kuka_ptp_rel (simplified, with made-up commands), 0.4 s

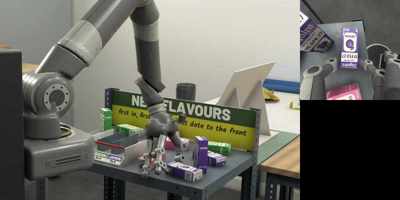R joints 3 39 25 116 -71 58 -143, 530 32 29, 4 -41 -91, -99 -15 2, 46, tips 0 -38 176, 30 104 172, 0 31 178, -30 102 174. Torso joints 884. Base. Camera -526 -1129 560, 62 76 -20, 78 -63 3

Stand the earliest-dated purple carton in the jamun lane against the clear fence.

PTP_REL {A1 2.26, A2 -4.39, A3 1.24, A4 0.56, A5 2.74, A6 2.06, A7 -5.40}
GRIP(31.0)
SET_index({index_x 0.0, index_y -3.2, index_z 0.9})
